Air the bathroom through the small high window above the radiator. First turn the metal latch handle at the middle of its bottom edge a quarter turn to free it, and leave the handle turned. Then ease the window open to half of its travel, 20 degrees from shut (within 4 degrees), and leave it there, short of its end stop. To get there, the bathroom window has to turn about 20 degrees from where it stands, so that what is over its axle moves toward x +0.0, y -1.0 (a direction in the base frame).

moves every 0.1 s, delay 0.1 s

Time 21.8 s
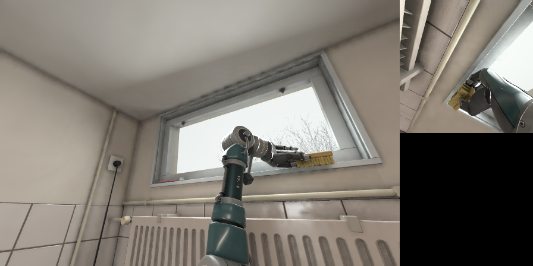C473 R576466370596513474526501597025t515527624i521566626m504567625r488561622l472564609e509531333

R459518510498508501500
R460519509498508501500
R461523510499506501500
R463527512499503501500
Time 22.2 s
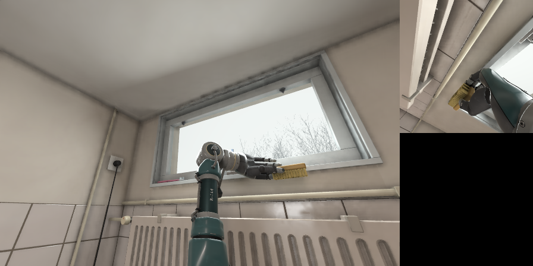C473 R561473374592513464536504593025t515527624i521566626m504567625r488561622l472564609e505535335

R466529513
R468529512
R472529510
R477528507
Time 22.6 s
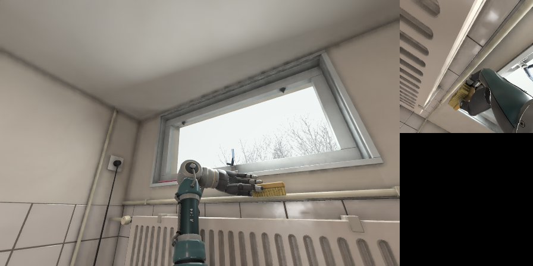C473 R544487381592513463537505593025t515527624i521566626m504567625r488561622l472564609e497549340

R486526503
R495522500
R500513498
Rm500494498
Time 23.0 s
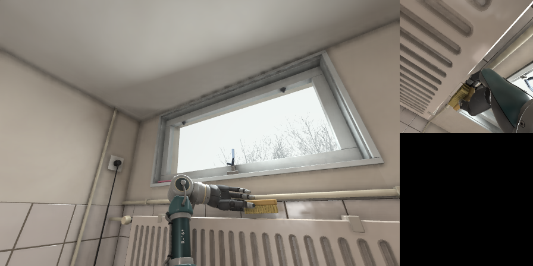C473 R540496383592513463537505593025t515527624i521566626m504567625r488561622l472564609e496557343

hold
hold
R499501496499499504500
R500504496498498507500
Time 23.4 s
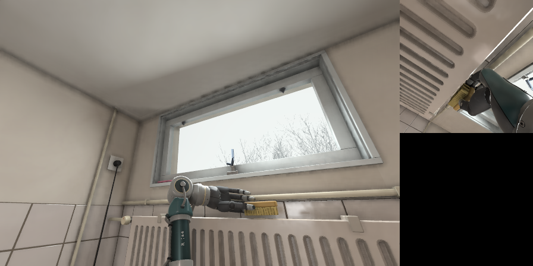C473 R540497382592514463537506593025t515527624i521566626m504567625r488561622l472564609e495558344

R500504496498498505500
R501503497
hold
hold
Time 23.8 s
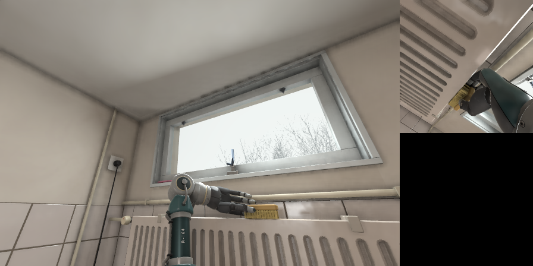C473 R540499382592518464534510593025t515527624i521566626m504567625r488561622l472564609e494557343

hold
Rt501508499i500495499m500497499
Rt499500500i500499500m500499500
Rt500499500i500501500m500501500r500501500l500501500
Rt500499500i500502500m500502500r500502500l500502500
Rt500499500i500503500m500503500r500503500l500503500
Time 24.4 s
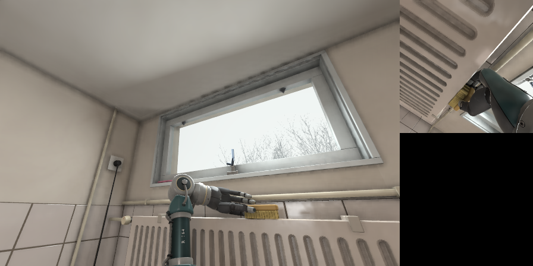C473 R540499382592518464535510593028t515524624i521567626m504567625r488562622l472564609e495557343

Rt500498500i500503500m500503500r500504500l500504500
Rt500492500i500508500m500508500r500511500l500512500
Rt500494500r500511500l500512500
Rr500510500
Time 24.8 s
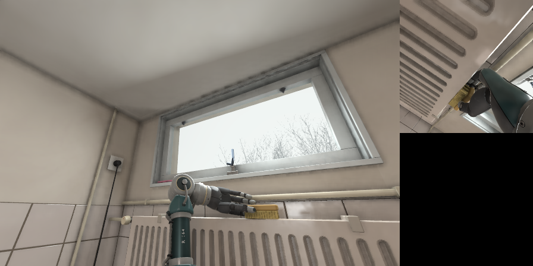C473 R540499382592518464535510593041t515519624i521575626m504575625r488572622l472575610e495557343

hold
hold
hold
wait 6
R490496501t500495500i500505500m500505500r500505500l500505500
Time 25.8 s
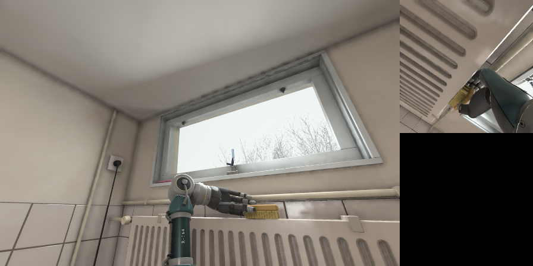C473 R540499382592518464534510593044t515518624i521576626m504576625r488577622l472578609e494557343

R480493506t500489500i500510500m500510500r500511500l500511500
R474491506501499500500t500484500i500515500m500515500r500515500l501512499
R475491505501497498500t500482500i500517500m500517500r500517500l501512497
R476489504502492496500t500482500i500516500m500518500r500514499l501511495
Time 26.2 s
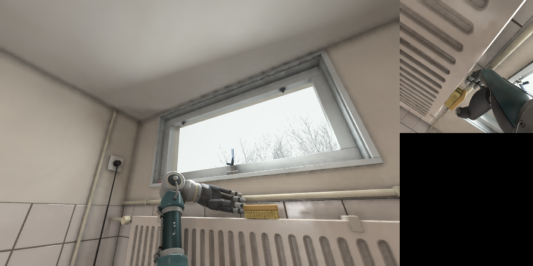C473 R531496385592518465534510594068t515505625i521588626m504588626r488589622l472590609e492552340

R475487504504487494500t501486499m500514500r500514499
R475486502504485493500i500508499l499508496
R475487502504485492500
R479488502505484493500l499507497
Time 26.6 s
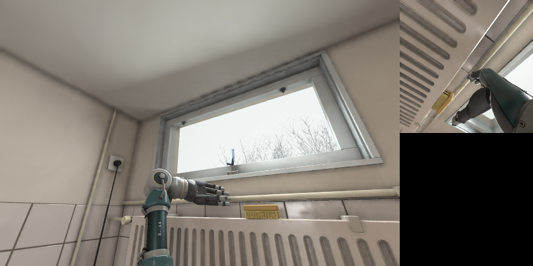C473 R521490389598511483516503599096t515489623i521604625m504605626r487605621l473599605e486552337

R483489503505483495500
R487489503506482498500
R490490503506482500500
R492491503506483500500
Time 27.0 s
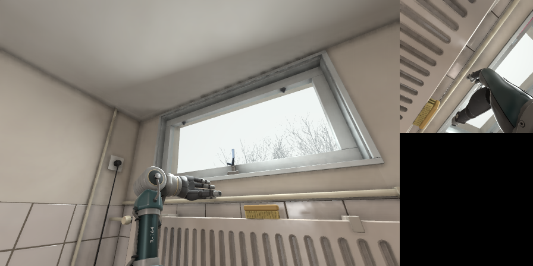C473 R513486392599505510491493599096t515489623i521604625m504605626r487606621l472604602e481556337

R493492504506483500500
R492492504506483500500
R492492504506482500500
R492492505506482501500
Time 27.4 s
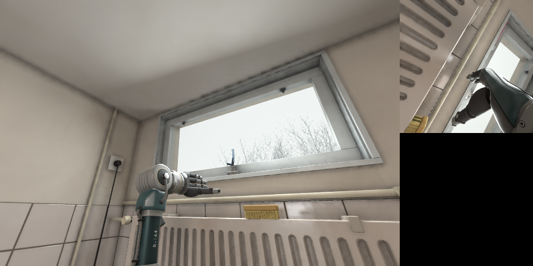C473 R509482396594503535466485593096t515489623i521604625m504605626r487606621l472604602e479558336

R493491504506483501500
R493491504506483500500
R493492504506482500500
R493492505506482500500
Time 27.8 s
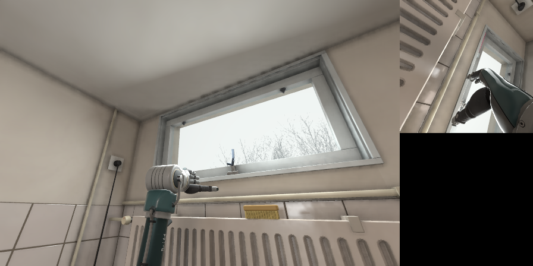C473 R505479400581500558443477579096t515489623i521604625m504605626r487606621l472604602e477560336

R493492505506483500500
R494492505506483501500
R494493504506484501500
R497495501504490500500
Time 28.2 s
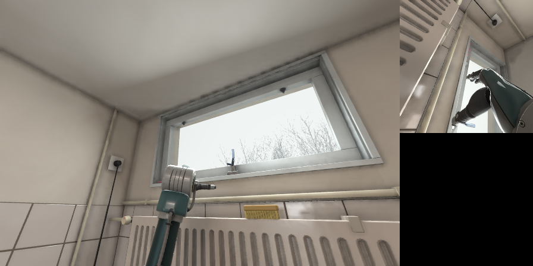C473 R502475403564495577426470560096t515489623i521604625m504605626r487606621l472604602e477560336

R499498499502496500500
R500499498
hold
hold
Rt516510502i501506498m500503499r500501500
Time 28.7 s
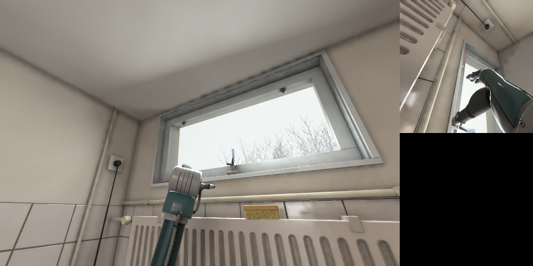C473 R501475404559492580422468554096t515489623i521604625m504605626r487606621l472604602e477560336

Rt547539496i502517492m500513497r499508498l499502499
Rt559569479i504532481m501531490r498519492l495506496
Rt539588459i505532477m501540481r497526487l492510492
Rt498582453i504525479m501530484r496526483l490516485
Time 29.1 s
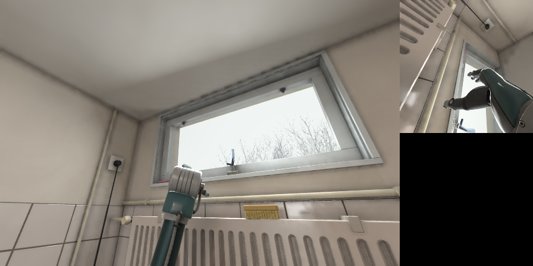C473 R501475404559492580422468554083t560521621i523618619m504619623r487614619l471607601e477560336

Rm500517487l492514487
Rt480525484m500508493r498510491l495509491
Rt490508496r499506494l498503496
Rt495503498i500503497m500495505r500505495l499502497
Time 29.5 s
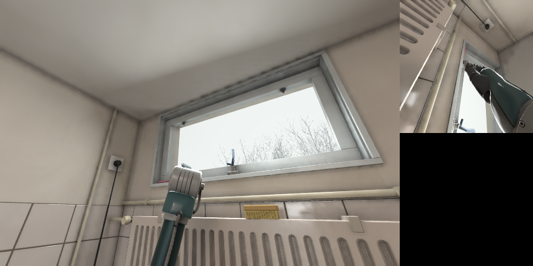C473 R501475404559492580422468554030t560601575i526641600m504651604r483640602l461621588e477560336

Rm499494506r500503497
Rm499494506
Rm500493506
Rt501500500m500493506
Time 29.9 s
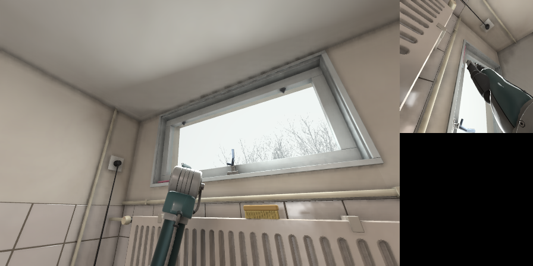C473 R501475404559492580422468554026t555605573i526644597m504647608r483645597l461620589e477560336

Rm500493506
Rm500493505
Rm500494504
hold
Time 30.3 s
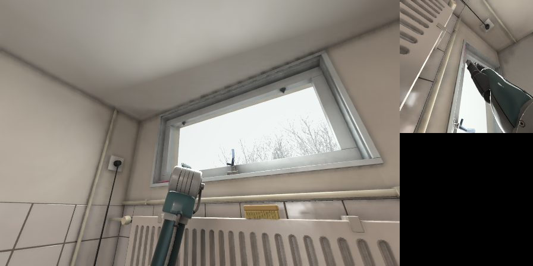C473 R501475404559492580422468554022t556605573i526644597m504639616r483645597l461620589e477560336

Rm500497502
Rm500497502
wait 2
R498498507500497504500m500499500
R495497517500493508500
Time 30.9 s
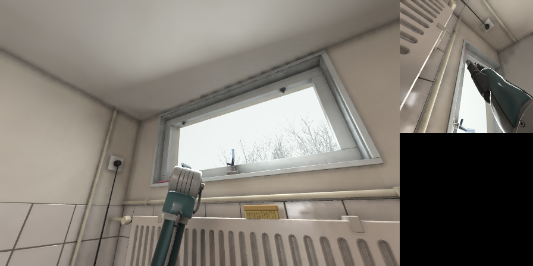C473 R500474405559493581422468554019t556604573i526644597m504633620r483645597l461620589e478560336

R493497522500492509500m500499500
R494497522501492510500m500498501
R494497521501492510500
R494496521501491509500m500498501
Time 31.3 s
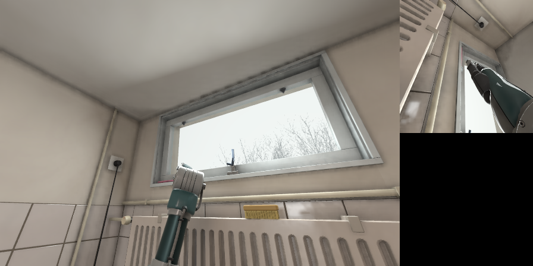C473 R498474414551500586422458546018t556604573i526644597m504631620r483645597l461620589e479557335

R494496520501491509500
R494497520501492509500m500499500
R494498520500492509500m500499500
R494497521500492509500m500499500
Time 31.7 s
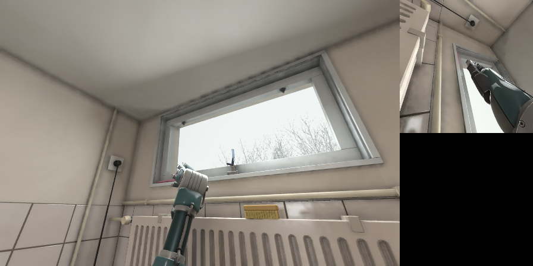C473 R494473424540505592423447536017t556604573i526644597m504629621r483645597l461620588e482553336

R494497521501492509500m500498500
R494497521501492510500
R494497521501492510500m500498501
R495497519501492509500m500497501
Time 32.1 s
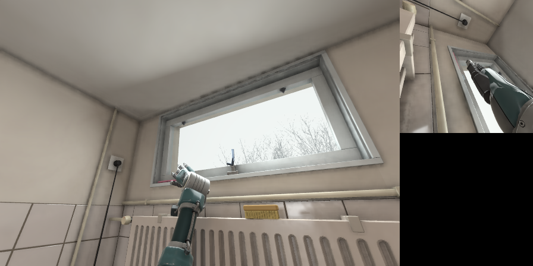C473 R490472436526511596429435526016t556605573i526644597m504627621r483645597l461621588e488546336

R497498511501495505500
hold
Rm500499500
hold
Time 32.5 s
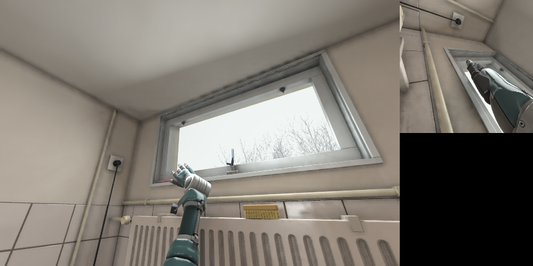C473 R489472441520512597432430522014t556604573i526644597m504624622r483645597l461621588e491543335

hold
hold
hold
R502500497
